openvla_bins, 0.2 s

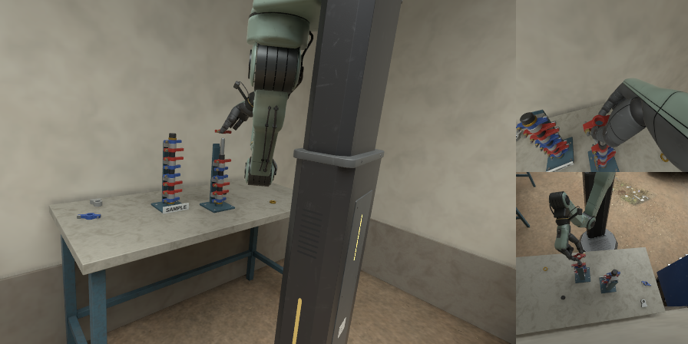R -152 -188 1273, -65 76 9, -13 -22 97, 13, tips 21 34 149, 20 78 150, 8 54 76, -14 52 67. Base. Camera 1205, 9 -97 -21

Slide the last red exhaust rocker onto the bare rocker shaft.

130 133 131 127 130 128 1 128 128 128 128 128 128 128 128 128 128 128 128 128 128 128
